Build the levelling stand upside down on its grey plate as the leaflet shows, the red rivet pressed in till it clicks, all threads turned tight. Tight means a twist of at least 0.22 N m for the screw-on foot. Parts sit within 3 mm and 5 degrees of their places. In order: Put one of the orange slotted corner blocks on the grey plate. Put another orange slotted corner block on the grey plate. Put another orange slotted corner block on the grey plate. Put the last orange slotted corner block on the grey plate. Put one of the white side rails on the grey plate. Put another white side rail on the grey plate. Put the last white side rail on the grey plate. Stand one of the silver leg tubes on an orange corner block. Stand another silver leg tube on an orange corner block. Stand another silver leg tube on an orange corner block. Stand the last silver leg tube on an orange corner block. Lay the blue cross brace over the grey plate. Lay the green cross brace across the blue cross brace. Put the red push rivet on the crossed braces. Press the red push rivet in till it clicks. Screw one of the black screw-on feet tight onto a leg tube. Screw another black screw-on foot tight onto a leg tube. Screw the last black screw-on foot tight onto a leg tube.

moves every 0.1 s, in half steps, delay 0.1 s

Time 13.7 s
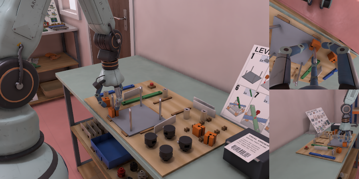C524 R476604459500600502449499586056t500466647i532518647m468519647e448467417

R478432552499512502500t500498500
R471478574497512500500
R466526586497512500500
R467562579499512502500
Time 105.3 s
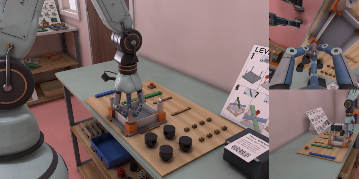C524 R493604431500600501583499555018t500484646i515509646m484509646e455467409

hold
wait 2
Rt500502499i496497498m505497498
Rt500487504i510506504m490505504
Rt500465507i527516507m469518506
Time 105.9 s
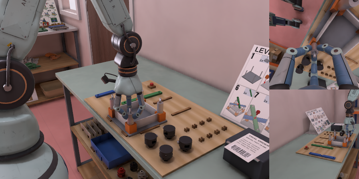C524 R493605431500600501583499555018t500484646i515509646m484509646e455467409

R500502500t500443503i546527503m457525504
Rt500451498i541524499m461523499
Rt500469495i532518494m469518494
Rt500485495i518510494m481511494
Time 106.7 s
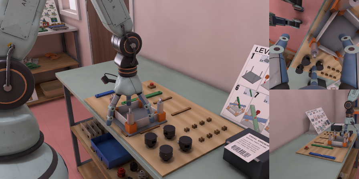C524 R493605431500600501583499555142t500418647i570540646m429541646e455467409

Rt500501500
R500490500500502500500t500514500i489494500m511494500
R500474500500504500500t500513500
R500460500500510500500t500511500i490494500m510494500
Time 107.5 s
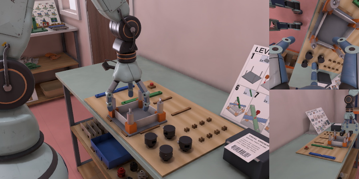C524 R492591433501600502592498540107t500435647i552530647m448530647e445462403

R490470541499524502500t500507500i490494500m510494500
R491486549500524500500t500508500i490494500m510494500
R490500554502524501500t500508499i490494497m510494497
R489510555502524501500t500509500i490494493m510494493
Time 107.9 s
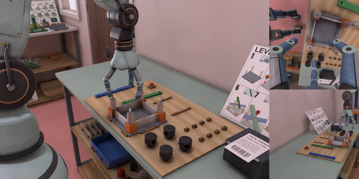C524 R490587443501600501598499522084t500444647i540523646m459523646e444462404

R489516555500524500500t500509500i490494490m510494490
R490520554500524500500t500509500i489494488m511494488
R488522552502524501500t500512494i491495492m509495492
R490520551502524501500t500512491i497498496m504498496
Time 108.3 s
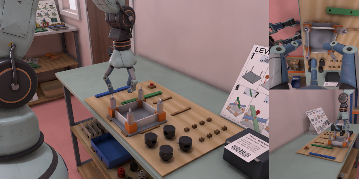C524 R487591455501600500600499504055t500456646i527516634m473515634e448465411

R488520552500524500500t500512488i497498499m503499499
R488520552500524500500t500511491i499499499m501500499
R488520552503524500500t500506499i495497498m504498498
R488520552503524500500t500496504i499500500m501499500
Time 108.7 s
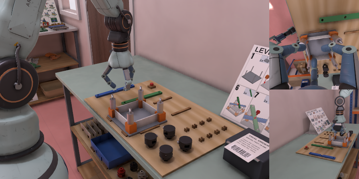C524 R485595465501600500599499487043t500469634i525514633m475515633e450468417

R488520552500524500500t500498500
R488520552500524500500t500501496
R488520552502524501500t500505495i501500500
R490520551502524501500t500500499i500499500m501500500
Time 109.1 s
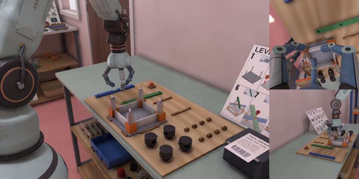C524 R482600478500600500594500467042t500469633i524514633m476514633e452474427

R490520554500524500500t500501499i497498498m504498498
R490520554501524498500t500502500i500501500m500500499
R488520552503524500500t500503499i500501500m499500500
R488520552502524501500m498501501
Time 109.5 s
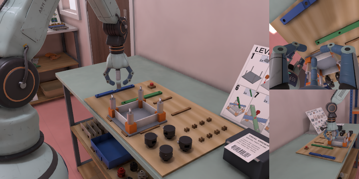C524 R480604490500600500587500450039t500471633i523514632m477513632e453480435

R490520551500524500500
R490520551501524498500
R488520552501522498500
R488520552500524500500
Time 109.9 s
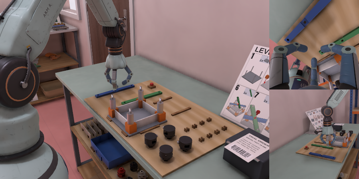C524 R478608500501600500577500436039t500472632i524514632m476514633e454485442

R490520551502524501500
R491524549502524501500
R491528546500524500500
R491534539501522498500
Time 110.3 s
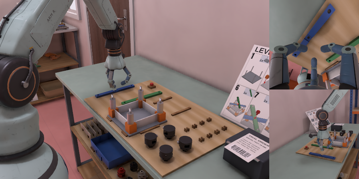C524 R475614513500600500562500422039t500472632i524514632m476514633e453495451

R494538526501520498500
R497528513500514500500
R499514504
hold
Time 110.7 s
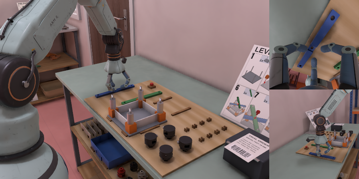C524 R474620516500600499554499416039t500472632i524514632m476514633e454500455

R500500500503500500500
R500498500
hold
R500506500
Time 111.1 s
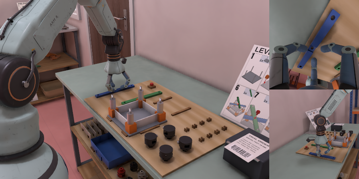C524 R474620516500600501554500416039t500472632i524514632m476514633e454500455

R500516500
R500522500
R500520500
R500514500
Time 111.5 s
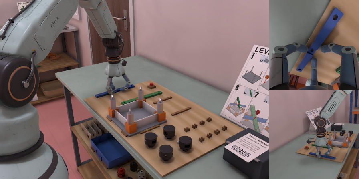C524 R474624516500600500554500416039t500472632i524514632m476514633e454502456

hold
hold
Rt500506500i495497500m505497500
Rt500512500i490494500m510494500
Rt500512500m510494500
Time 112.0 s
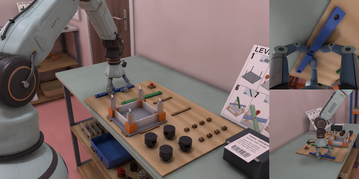C524 R474625516500600501554500416035t500475633i522513632m478513632e454503456

Rt500499499i499499499m501500499
Rt500499497i500499497m501498497
Ri501498497
Rt500505498i497496498m504496498
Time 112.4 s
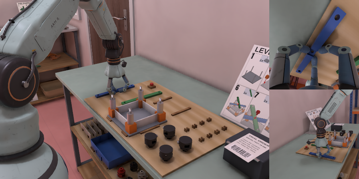C524 R474625516500600501554500416027t500477631i517511631m482511631e454503456

hold
Rt500506499i496497499m504496498
Ri496496498
hold
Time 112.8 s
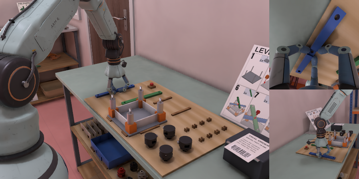C524 R474624516500600501554500416023t500479632i515511631m484511631e454503456

Ri498496498m502495498
R500500500
hold
R500500500t500504498i497497498m503497498
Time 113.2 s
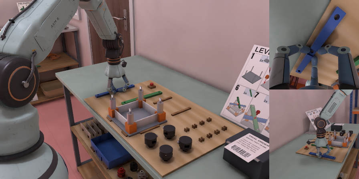C524 R474624516500600501554500416023t500479632i515510631m484510631e454502456

Rt500503499i499498499m501498499
R500498500
R500496500
R500490500
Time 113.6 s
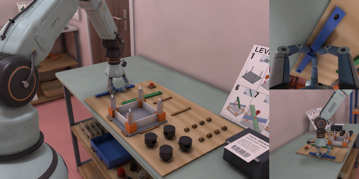C524 R474624516500600501554500416022t500479633i515510631m485510631e454502456

R502482501t500505498i497497499m503497499
R502470501t500506497i497496498m504496498
R500464500i496496498m505496498
R498476499t500508496i495495497m505495497
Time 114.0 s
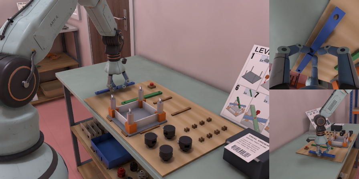C524 R474618516500600501554500416020t500479633i513510631m487510631e453499454

R500490500
hold
hold
R501488498500504500500
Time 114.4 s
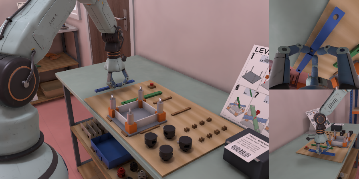C524 R474617516500600501554500416020t500479634i513510631m487510631e453498454

R502474494503508500500
R506460479504512498500
R512450463504518498500
R518452445504522501500
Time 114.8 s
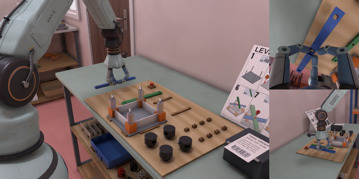C524 R476609512501600503546502411020t500479634i513510631m487510631e453491448

R524460432504524501500
R525468428504524501500
R525474428503522500500
R526476426503522500500
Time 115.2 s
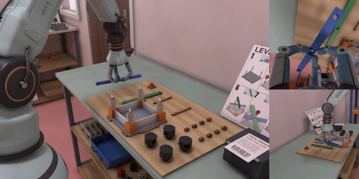C524 R481602497502600507529506404020t500479634i513510631m487510631e453480436

R526476426503522503500
R526474426503524503500
R526474426503524500500
R526476426503522500500
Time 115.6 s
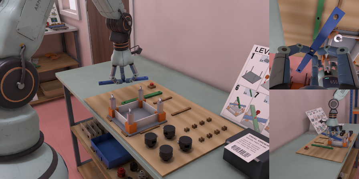C524 R487596481502599510511510401020t500479634i513510631m487510631e452472424

R525476425503522503500
R528476425503524503500
R528476425504524501500
R528486425504524501500
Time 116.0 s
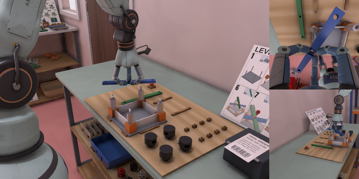C524 R493591464503599513494514401020t500479634i513510631m487510631e450467413

R524500429503522503500
R517520450502518501500
R510534472503514500500
R503524490502508501500
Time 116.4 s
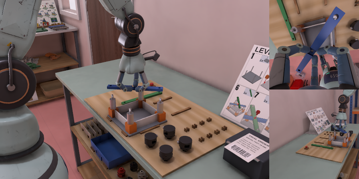C524 R497595453504599516480516403020t500479634i513510631m487510631e452466410

R503506497
hold
R500500500
hold
R500508500
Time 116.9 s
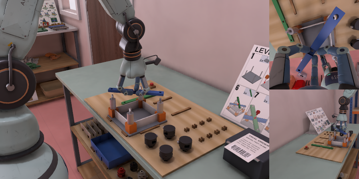C524 R497596452504599516478516404020t500479634i513510631m487510631e452466410

R498514499
R498514499
R500510500
R500506500
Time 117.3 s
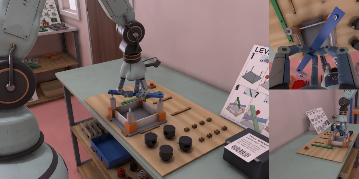C524 R497599452503599516478516404020t500479634i513510631m487510631e454468411

R500506500
R500508500i497495498
R500508500
R500506500
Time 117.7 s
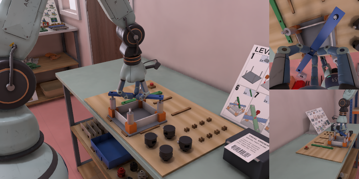C524 R497600452504599516478516404020t500479634i513510631m487510631e455468412

hold
hold
hold
R501500498500500497500
R501502498
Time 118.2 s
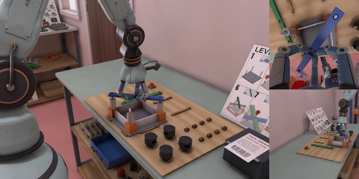C524 R498601452504599516478516404020t500479634i513510631m487510631e455468412

R500506500
R500508500501498498500
R500508500
R500508500
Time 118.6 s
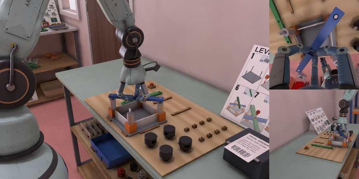C524 R498602452505599516480517404020t500479634i513510631m487510631e456469413

R500508500
R500506500
hold
hold
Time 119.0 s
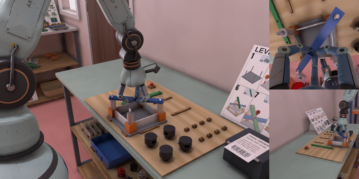C524 R498604452505599516480517404020t500479634i513510631m487510631e457470414

R500500500
hold
Rt500506496i498496498m502497498
Rt500502499i499499500m501499500
R500498500t500499500i501501500m499501500
Rt500496500i503502500m497502500
R500496500t500494500i505503500m495503500
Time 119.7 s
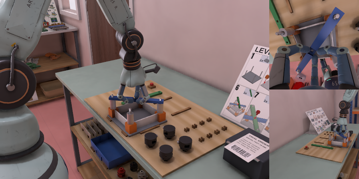C524 R498604452505599516480517404021t500478634i513510631m486510631e457470414

R500484500t500492500i510504501m491504501
R501470506500496500500t500495499i509503501m491503501
R506460531500484497500t500498499
R513458560498472496500
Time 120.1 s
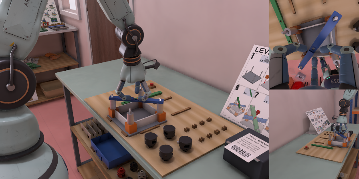C524 R498599454505598517482517403038t500471633i522514632m478514632e455468412

R516478585493466497500i502500500
R520502599491466498500t500501500
R521516604491466498500
R521520602491464498500
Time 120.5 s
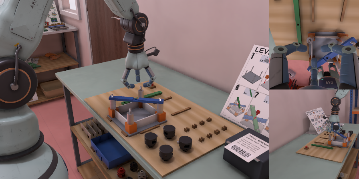C524 R502596475504599511511511401040t500472633i524514632m476514632e458474422

R518534595493464499500
R517554584493466499500
R512574561493466499500
R509588540493466499500
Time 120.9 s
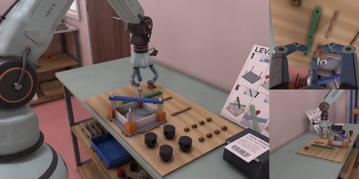C524 R506607493502600505536504407040t500472633i525514632m476514632e465488438

R505578519494472501500
R501554506494482501500
R500528500497490500500
hold
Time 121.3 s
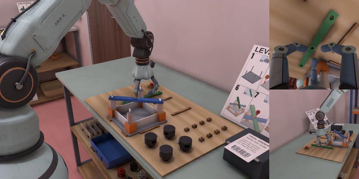C524 R506620496501600500551500414040t500472633i525514632m476514632e469498444

hold
hold
R500510500
R501522498
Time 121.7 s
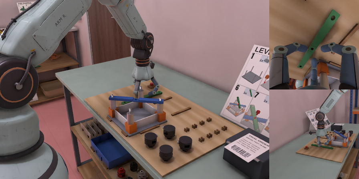C524 R506621496501600501551500414040t500472633i525514632m476514632e469499444

R501522498
R500518500
R500510500
hold
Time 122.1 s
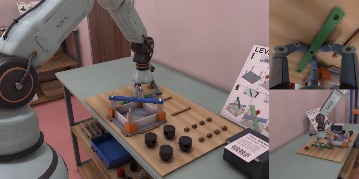C524 R506625496501600500551500414040t500472633i525514632m476514632e470501446

hold
Rt500512500i490494500m510494500
hold
Rt500511500i490494500m510494500
Rt500497498i501500498m498500498
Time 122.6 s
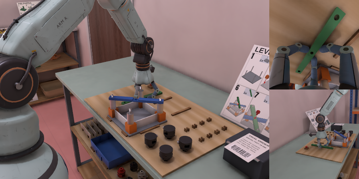C524 R506624496501600501551500414026t500479634i518511633m483511633e470501445

Rt500498497i500498497m499498497
Rt500499497
Rt500506498i497497498m503497499
Rt500506499i497497499
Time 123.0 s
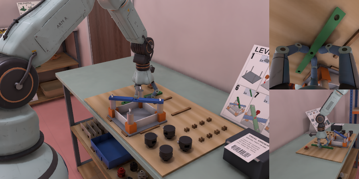C524 R506625495501600501551500414027t500477632i518510631m482510631e470501446

hold
Rt500504499m502497499
hold
Rt500504498i499496499
R500498500
hold
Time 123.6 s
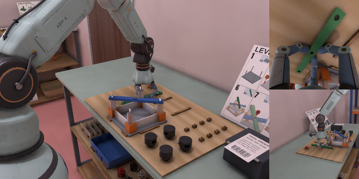C524 R506625496501600501551500414025t500478633i517510632m484510632e470501445

R500498500
R500498500
R500496500
R500492500
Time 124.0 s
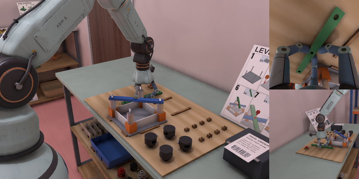C524 R506624496501600501551500414025t500478633i517510632m484510632e470500445

R500486500
R500476500m500496499
R500466500
R500468500
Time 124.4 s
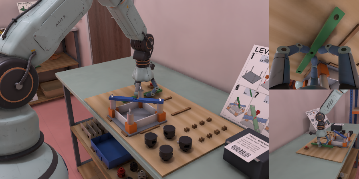C524 R506619496501600501551500414025t500478633i517510632m484510632e469497444

R500486500499500502500
R500496500
hold
hold
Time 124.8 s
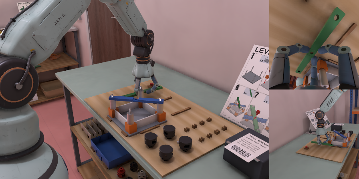C524 R506617496500600500551500414025t500478633i517510632m483510632e469497443

R500488500500496500500
R500472500500490500500
R498450499500482500500
R498432496500476500500
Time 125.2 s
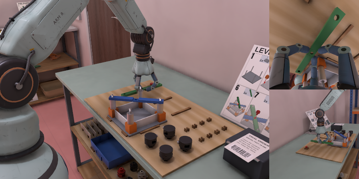C524 R506611495500600500557500418025t500478633i517510632m483510632e467493441

R497426485500472500500
R495428468500468500500
R493440451500468500500
R489454437500468500500
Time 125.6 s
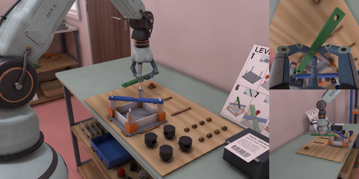C524 R505596489501600501575500433025t500478633i517510632m483510632e462482433

R487472427499470502500
R487484420499470502500
R487492417500468500500
R487494417500468500500
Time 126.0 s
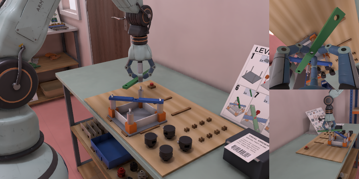C524 R503592474501600501587500450025t500478633i517510632m483510632e459475425

R487498420497470500500
R486506425497470500500
R491520444500474500500
R495528465500480500500
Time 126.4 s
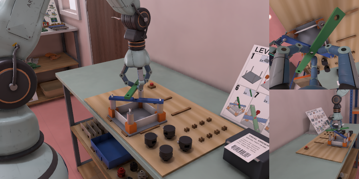C524 R500594456501600502597500474025t500478633i517510632m483510632e455469415

R497520485497490500500
hold
hold
R500498500500500500500
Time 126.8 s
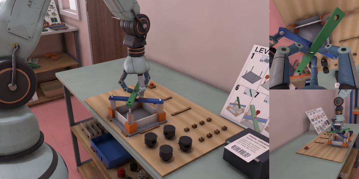C524 R500596454501600501598500479025t500478633i517510632m483510632e456470415

hold
R500500500
R500508500500500497500
R500514500498500493500
R500512500
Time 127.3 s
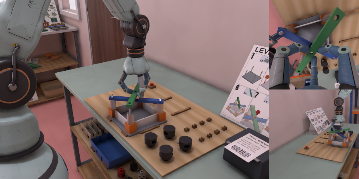C524 R500598454503600500598497479025t500478633i517510632m483510632e456470416

R499508502
R500506500
R500506500
R500508500
